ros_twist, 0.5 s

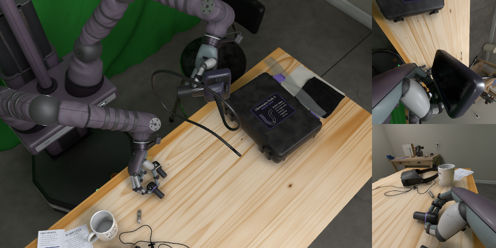R 640 39 24, 66 4 -75, 7 -100 1, 27, tips 17 26 139, 24 67 140, 6 69 140, -9 36 57, -23 35 52. L 621 265 414, 32 -95 -4, -12 -8 99, 28, tips 16 -19 139, 17 -63 141, 4 -61 141, -12 -54 136, -27 -57 121. Camera 1139 -265 1428, -37 35 -86, 68 73 1

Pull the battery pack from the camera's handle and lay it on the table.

right_twist: {linear: {x: 0.001, y: -0.001, z: -0.001}, angular: {x: 0.00, y: 0.00, z: 0.00}}
right_gripper: {position: 0.028}
right_thumb: {thumb_x: -0.004, thumb_y: -0.089, thumb_z: 0.038}
right_index: {index_x: 0.006, index_y: 0.052, index_z: 0.017}
right_middle: {middle_x: 0.002, middle_y: 0.048, middle_z: 0.019}
right_ring: {ring_x: 0.000, ring_y: 0.000, ring_z: 0.000}
right_little: {little_x: 0.000, little_y: 0.000, little_z: 0.000}
left_twist: {linear: {x: 0.000, y: 0.000, z: 0.000}, angular: {x: 0.00, y: 0.00, z: 0.00}}
left_gripper: {position: 0.013}
left_thumb: {thumb_x: 0.000, thumb_y: 0.000, thumb_z: 0.000}
left_index: {index_x: 0.000, index_y: 0.000, index_z: 0.000}
left_middle: {middle_x: 0.000, middle_y: 0.000, middle_z: 0.000}
left_ring: {ring_x: 0.000, ring_y: 0.000, ring_z: 0.000}
left_little: {little_x: 0.000, little_y: 0.000, little_z: 0.000}
